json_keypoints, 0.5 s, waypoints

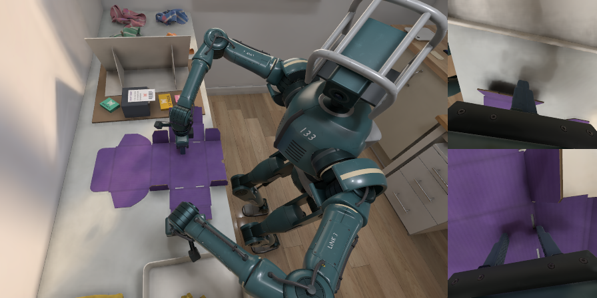R 468 -167 19, 0 -12 -99, -1 -99 12, 55. L 478 194 50, -2 -14 -99, 100 -4 -1, 0. Base. Camera 475 416 815, -18 -56 -81, -98 17 10
{"right": {"points": [467.3, -152.2, 137.7, 468.3, -129.9, 14.0, 467.4, -203.8, 23.2]}, "left": {"points": [479.7, 211.2, 169.1, 487.5, 194.0, 50.1, 467.5, 194.9, 50.4]}, "base": [0.0, 0.0, 0.000]}

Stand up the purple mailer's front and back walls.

{"right": {"points": [467.1, -151.1, 132.7, 467.7, -129.9, 8.8, 466.9, -204.2, 18.8]}, "left": {"points": [482.3, 178.7, 171.2, 489.6, 153.0, 53.8, 469.7, 153.9, 54.1]}, "base": [0.1, 0.3, 0.000]}
